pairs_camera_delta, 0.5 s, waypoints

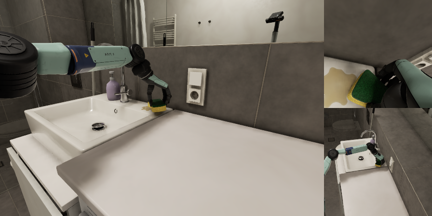R -17 -24 745, 0 95 31, 90 -14 40, 43, tips 16 15 125, 21 74 126, 4 71 126, -13 69 122, -27 68 109. Camera 1171, 0 -95 -32

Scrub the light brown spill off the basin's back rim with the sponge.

position x=-6 y=+11 z=+13 rotation rx=+0.4 ry=-0.2 rz=-0.2 grip=-15 thumb thumb_x=-1 thumb_y=+8 thumb_z=-1 index index_x=+0 index_y=-2 index_z=+0 middle middle_x=+0 middle_y=-2 middle_z=-1 ring ring_x=+1 ring_y=-2 ring_z=-1 little little_x=+0 little_y=+0 little_z=+0
